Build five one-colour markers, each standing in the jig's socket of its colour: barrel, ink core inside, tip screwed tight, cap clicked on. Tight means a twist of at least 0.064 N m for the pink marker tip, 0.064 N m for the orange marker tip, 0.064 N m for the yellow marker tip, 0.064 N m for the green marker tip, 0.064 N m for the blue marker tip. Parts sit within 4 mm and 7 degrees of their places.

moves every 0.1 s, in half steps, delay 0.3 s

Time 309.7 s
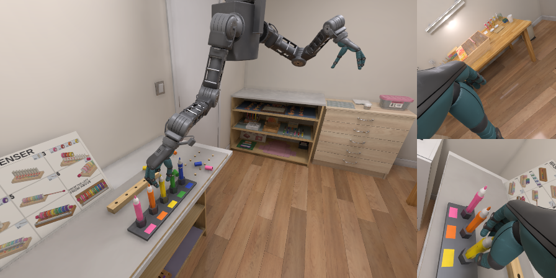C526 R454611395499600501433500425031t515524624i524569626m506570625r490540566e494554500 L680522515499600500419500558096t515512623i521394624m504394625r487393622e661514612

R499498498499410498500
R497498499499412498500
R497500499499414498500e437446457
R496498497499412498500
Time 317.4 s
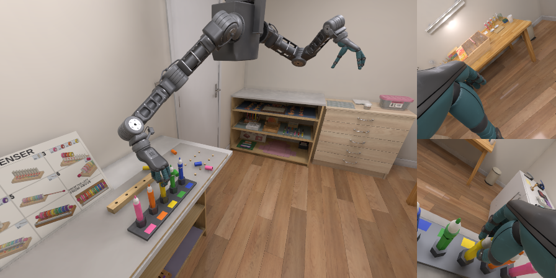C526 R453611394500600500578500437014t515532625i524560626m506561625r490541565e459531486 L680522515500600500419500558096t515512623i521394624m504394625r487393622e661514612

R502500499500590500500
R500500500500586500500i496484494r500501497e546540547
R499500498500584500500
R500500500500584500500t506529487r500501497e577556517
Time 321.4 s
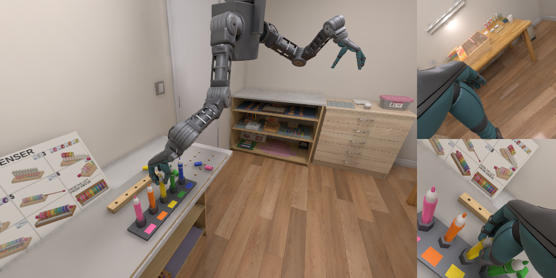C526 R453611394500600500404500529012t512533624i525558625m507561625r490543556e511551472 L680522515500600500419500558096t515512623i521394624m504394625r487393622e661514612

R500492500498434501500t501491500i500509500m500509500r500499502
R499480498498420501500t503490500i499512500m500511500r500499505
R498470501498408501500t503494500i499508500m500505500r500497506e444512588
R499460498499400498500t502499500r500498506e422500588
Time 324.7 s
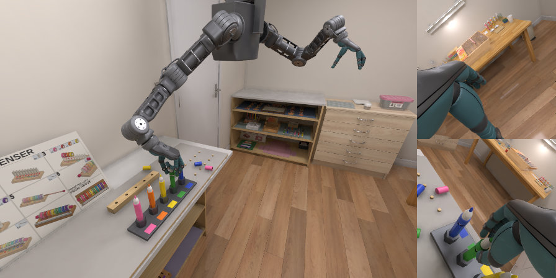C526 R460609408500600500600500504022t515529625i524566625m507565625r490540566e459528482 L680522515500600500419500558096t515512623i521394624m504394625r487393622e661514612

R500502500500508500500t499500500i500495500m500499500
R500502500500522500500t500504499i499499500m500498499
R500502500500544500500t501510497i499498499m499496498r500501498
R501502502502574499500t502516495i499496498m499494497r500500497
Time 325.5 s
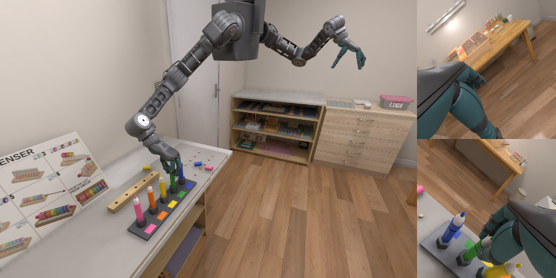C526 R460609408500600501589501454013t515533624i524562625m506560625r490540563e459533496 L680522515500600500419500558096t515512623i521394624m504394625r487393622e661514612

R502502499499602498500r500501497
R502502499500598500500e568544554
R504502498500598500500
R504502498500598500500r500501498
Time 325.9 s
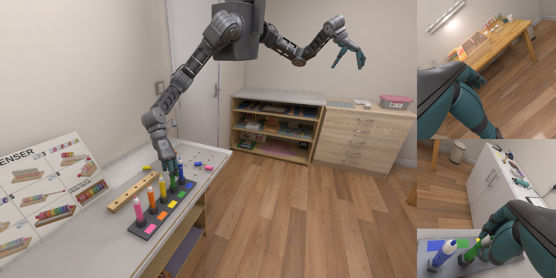C526 R460609408500600501533501406013t515533624i524562625m506560625r490540560e466538514 L680522515500600500419500558096t515512623i521394624m504394625r487393622e661514612

R502502499501598502500e620560496
R502502499503600501500e587540483
R500502500503604501500r500501498e550522470
R500502500503608501500e552522451
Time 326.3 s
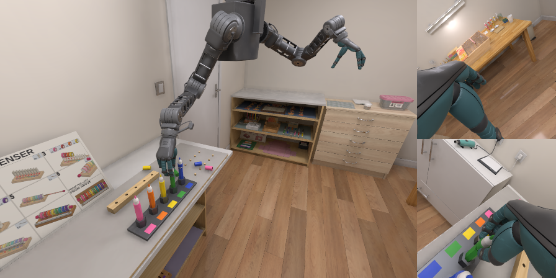C526 R460610408501600500466500406013t515533624i524562625m506560625r490542557e487550518 L680522515500600500419500558096t515512623i521394624m504394625r487393622e661514612

R500502500501610502500
R502502499503612501500
R502502499503614501500e579512392
R502502499504614500500
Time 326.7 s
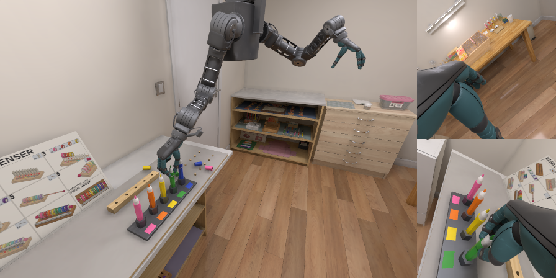C526 R460610408501600499411500454013t515533624i524562625m506560625r490543555e500555510 L680522515500600500419500558096t515512623i521394624m504394625r487393622e661514612

R501502502504614498500
R503502501504614498500
R503502501504614498500
R503502501504614498500
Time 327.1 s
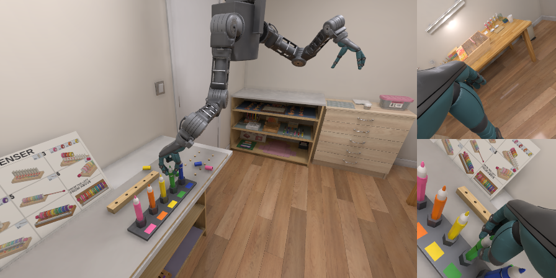C526 R460610408500600499405501532013t515533624i524562625m506560625r490543555e514556487 L680522515500600500419500558096t515512623i521394624m504394625r487393622e661514612

R503502501504614498500
R505502502504614498500
R503500501502614499500e477430400
R503500501502614499500e476420403
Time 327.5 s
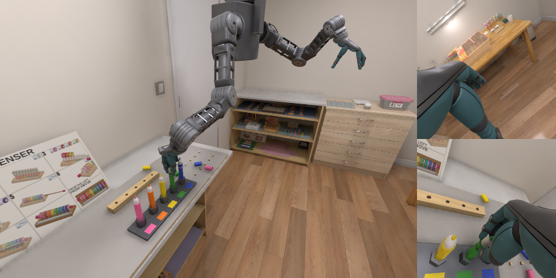C526 R460610408500600499457501590013t515533624i524561625m506560625r490543555e517547463 L680522515500600500419500558096t515512623i521394624m504394625r487393622e661514612

R504502500501612497500e467422421
R504502500501604497500
R503502501502568499500t503515495i498492497m500494498
R503502501502528499500
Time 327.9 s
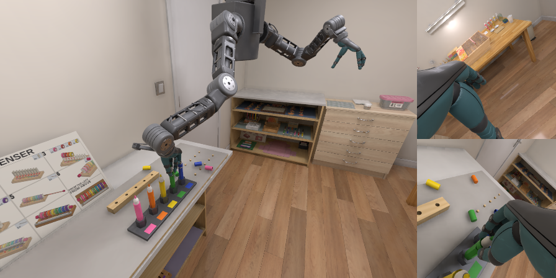C526 R461610408500600499535501594013t515533624i524562625m506560625r490543555e511532445 L680522515500600500419500558096t515512623i521394624m504394625r487393622e661514612

hold
hold
hold
R501502502500490500500t502511497i499494498m500496498
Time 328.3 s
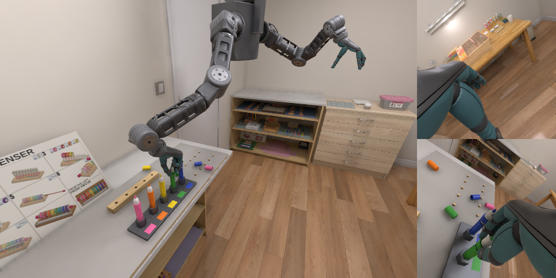C526 R461610408500600500562500579013t515532624i524561625m506560625r490543555e507529442 L680522515500600500419500558096t515512623i521394624m504394625r487393622e661514612

R499502503500480500500t501504499i500498499m500498499
R499502503500464500500t500499500i500501500m500501500
R498500501498450501500t499497500i500503500m500503500e529510506
R500502500499434503500t499495500i500505500m500505500e546512505
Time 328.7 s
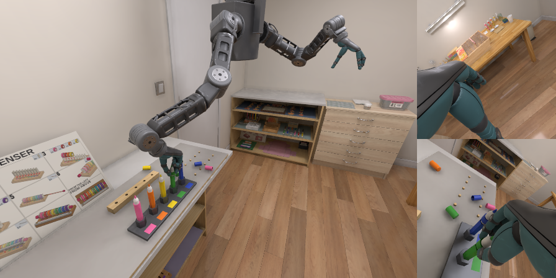C526 R461610408500600500557500583014t516532624i524562625m506560625r490543555e508529443 L680522515500600500419500558096t515512623i521394624m504394625r487393622e661514612

R500500500499420503500t499493500i500508500m500510500r500498505
R500500500500406500500i500504500m500507500r500499505
R498500501500396500500t500497500r500499505
R499500498500392500500r500499506e571550570
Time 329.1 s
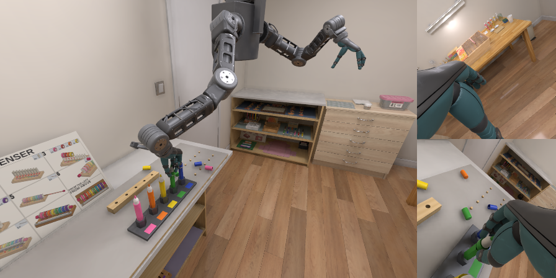C526 R461610408500600499516501599025t515527624i524567625m506566625r490542556e516532445 L680522515500600500419500558096t515512623i521394624m504394625r487393622e661514612

R500500500499390503500
R499500498499390503500r500499504
R498502501498390501500i500501500e531554612
R499500498500390500500
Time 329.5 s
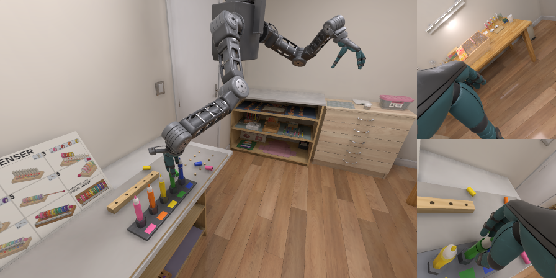C526 R460610408500600500444500583031t515524624i524569625m506570625r490540564e530543458 L680522515500600500419500558096t515512623i521394624m504394625r487393622e661514612

R500500500500390500500
R499500498498390501500e480536616
R497500499498390501500
R496500502498390501500
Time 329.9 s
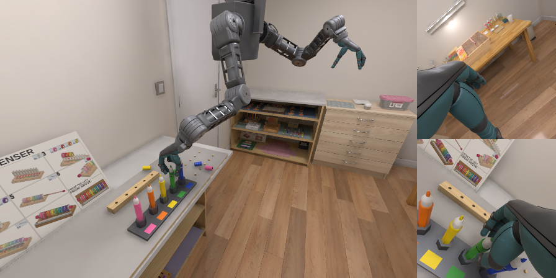C526 R461610408500600501402500519031t515524624i524570625m506570625r490540566e534552481 L680522515500600500419500558096t515512623i521394624m504394625r487393622e661514612

R499500498497390499500
R497500499497390499500
R497500499497390499500
R497500499499392498500
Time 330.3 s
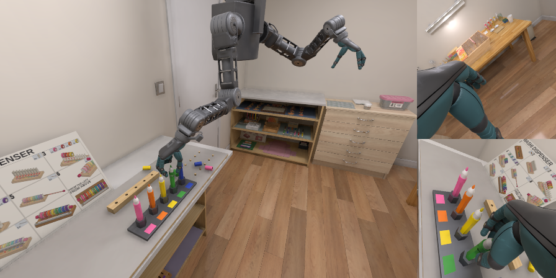C526 R461610408500600501417500444031t515524624i524570625m506570625r490540566e523557502 L680522515500600500419500558096t515512623i521394624m504394625r487393622e661514612

R498500501499392498500
R497498499499394498500
R496500502499394498500
R497500499499394498500e386444461
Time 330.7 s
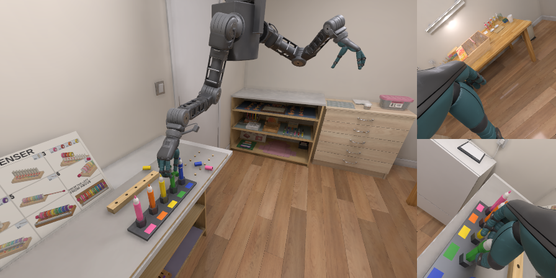C526 R461610408499600500479500402031t515524624i524570625m506570625r490540566e494553516 L680522515499600500419500558096t515512623i521394624m504394625r487393622e661514612

R497498499499392498500
R498496496499390498500
R496496497499390498500
R498498496501396497500
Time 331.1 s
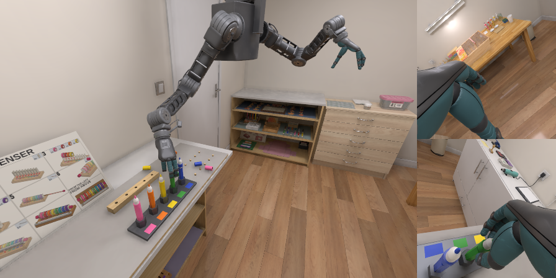C526 R461610408499600500552501414031t515524624i524570625m506570625r490540566e470542511 L680522515499600500419500558096t515512623i521394624m504394625r487393622e661514612

R499498498500404500500
R497498499500416500500
R498498501500426500500
R500498500500452500500
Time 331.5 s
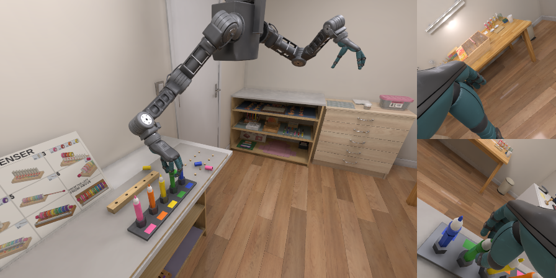C526 R460610408500600500596500471031t515524624i524570625m506570625r490540566e461534491 L680522515500600500419500558096t515512623i521394624m504394625r487393622e661514612

hold
hold
hold
Rt500504500i500498500m500497500
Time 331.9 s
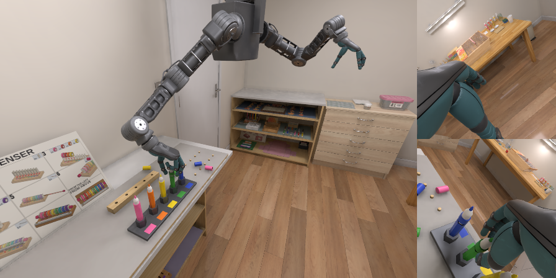C526 R460609408500600500600500507031t515524624i524570625m506570625r490540566e461530481 L680522515500600500419500558096t515512623i521394624m504394625r487393622e661514612

R500500500500504500500t500505500i500496500m500495500
R500502500500506500500t500505500
R500502500500506500500t500505500i500496500m500495500
R500500500500506500500t500504500i500496500m500495500
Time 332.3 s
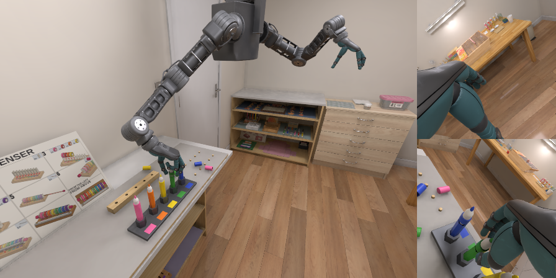C526 R460610408500600500600500506026t515527624i524568625m506567625r490540566e461530481 L680522515500600500419500558096t515512623i521394624m504394625r487393622e661514612

R500498500500510500500t500504500m500495500
R500500500500524500500t500504500i500496500m500495500
R500500500500544500500t500499500i500496500m500501500
R500502500502572499500i500498500m500501499
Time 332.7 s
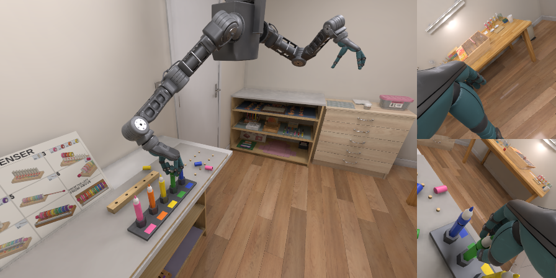C526 R460610408500600500600500500017t515531625i524564625m506562625r490540566e461531483 L680522515500600500419500558096t515512623i521394624m504394625r487393622e661514612

R500502500502598499500t501508498i499500500m500497499
R500500500500610500500t502515496i499498499m500493498r500500497
R500500500500612500500t502518495i499495498m500492498e544540603
R500500500499612498500t502515495i499493497
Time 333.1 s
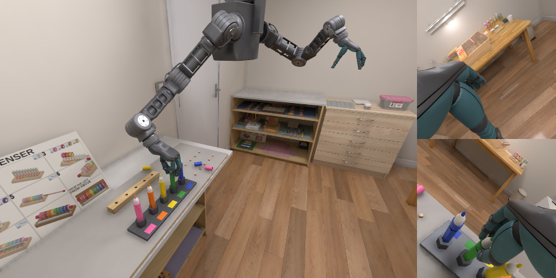C526 R460610408500600501589501455017t514530625i524562625m506561625r490540566e462536496 L680522515500600500419500558096t515512623i521394624m504394625r487393622e661514612

R502500499499610498500m499493497r500500497e571542570
R502500499500608500500
R503498496500606500500r500500497e616556525
R501500497500604500500e607548507
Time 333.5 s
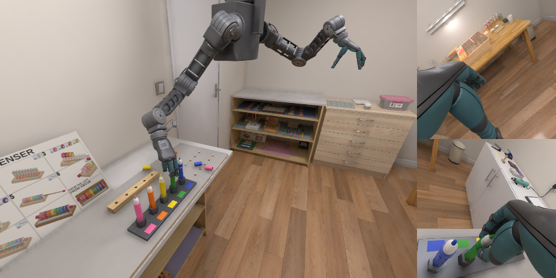C526 R460610408500600501531501405013t514533624i524563625m506560625r490540562e473543514 L680522515500600500419500558096t515512623i521394624m504394625r487393622e661514612

R502500499503600501500t503514496r500501497e580532495
R499500498503598501500e550520483
R501500497501598502500e530514470
R501500497501602502500r500501498e524512453
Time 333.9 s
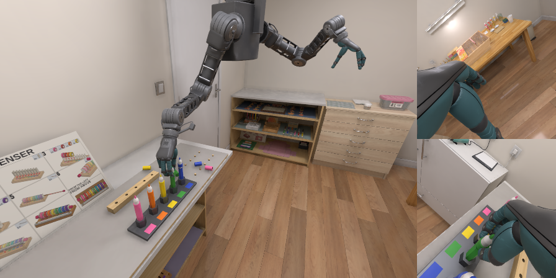C526 R460610408501600500459501409013t514533624i524562625m506559625r490540559e492552517 L680522515500600500419500558096t515512623i521394624m504394625r487393622e661514612

R499500498503608501500e549518430
R499500498503612501500
R502500499503614501500r500501499
R500500500503614501500e563496381
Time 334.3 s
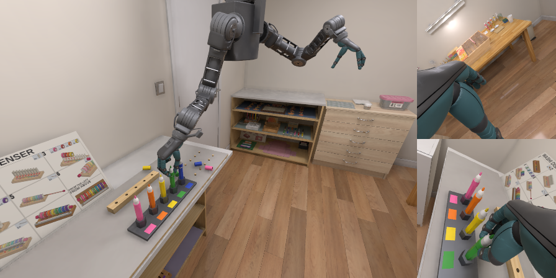C526 R460610408501600499409501458013t515533624i524563625m506559625r490542556e500555509 L680522515500600500419500558096t515512623i521394624m504394625r487393622e661514612

R500500500503614501500
R500498500504614500500
R502498499504614498500
R502498499504614498500
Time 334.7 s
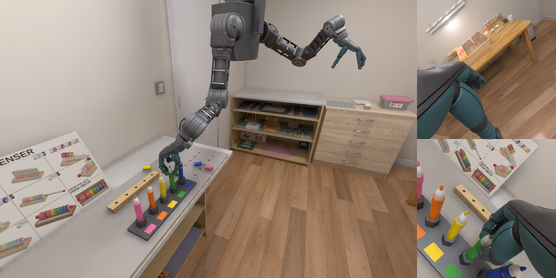C526 R460610408500600499407501536013t515533624i524563625m506559625r490543555e513556487 L680522515500600500419500558096t515512623i521394624m504394625r487393622e661514612

R502498499502614499500
R502498499502614499500
R500498500502614499500e475428401
R500498500502614499500e477418405
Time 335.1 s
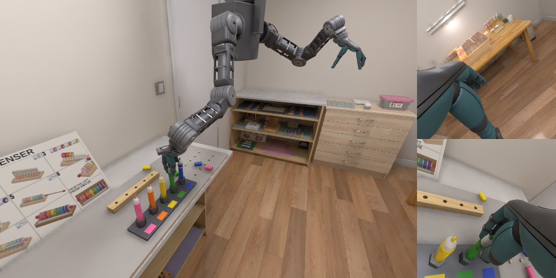C526 R460610408500600499461501592013t515533624i524563625m506559625r490543555e516546463 L680522515500600500419500558096t515512623i521394624m504394625r487393622e661514612

R502498499502612499500e469422422
R503500501502598499500
R503500501502558499500
R501500502502522499500t501513496
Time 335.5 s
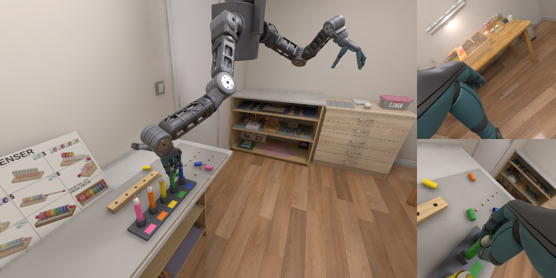C526 R460610408500600499539501592013t515533624i524563625m506559625r490543555e510531444 L680522515500600500419500558096t515512623i521394624m504394625r487393622e661514612

Rt501510497i499495499m500496498
R498500501
hold
hold
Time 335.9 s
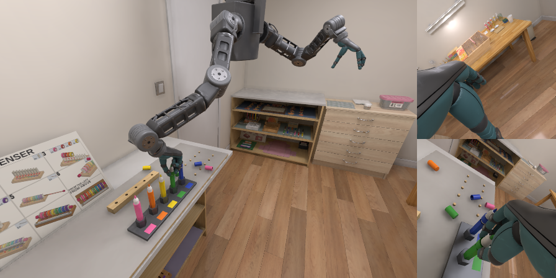C526 R461610408500600500562500578013t515533624i524563625m506559625r490543555e507528442 L680522515500600500419500558096t515512623i521394624m504394625r487393622e661514612

R501502502
hold
hold
R498500501
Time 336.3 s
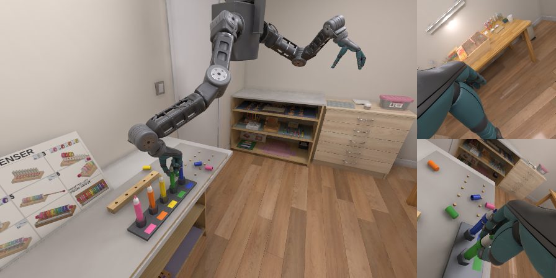C526 R461610408500600500562500579013t515533624i524563625m506559625r490543555e507528442 L680522515500600500419500558096t515512623i521394624m504394625r487393622e661514612

hold
Rt501508498m500496499
R500500500500494500500t500504499i499498499m500498499
R500500500500484500500t500499500i500501500m500501500
R500500500500468500500t500498500i500503500m500503500
R500500500500456500500t500496500i500505500m500505500
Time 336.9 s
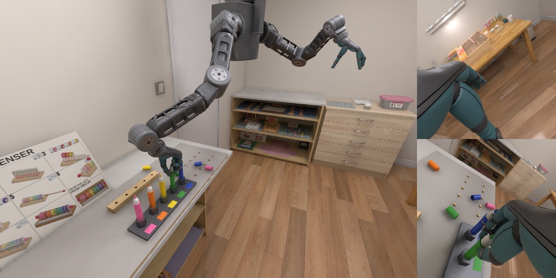C526 R460610409500600500562500579013t515533624i524563625m506559625r490543555e507529442 L680522515500600500419500558096t515512623i521394624m504394625r487393622e661514612

R500500500498438501500t500492500i500507500m500509500r500499503
R498500501498424501500t500494500i500504500r500498506e551526520
R501502502498410501500i500501500r500498508
R500500500498398501500
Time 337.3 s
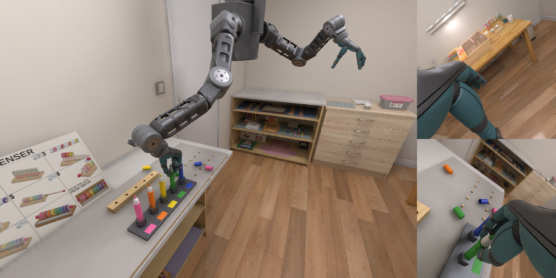C526 R460610409500600500540500591021t515529624i524567625m506563625r490543555e511531444 L680522515500600500419500558096t515512623i521394624m504394625r487393622e661514612

R500502500501392502500r500500504
R499500498501390502500r500500503
R499500498498390501500
R500500500498390501500
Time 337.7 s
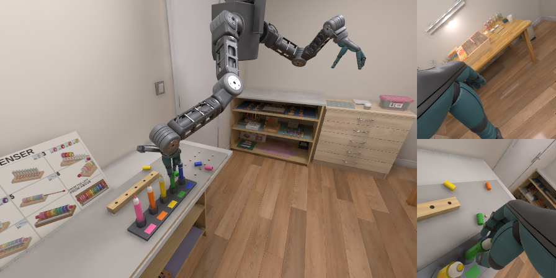C526 R460610409500600499475501597030t515524624i524570625m506569625r490540564e524540454 L680522515500600500419500558096t515512623i521394624m504394625r487393622e661514612

R500502500498390501500
R499500498500390500500
R500500500498390501500
R500500500498390501500
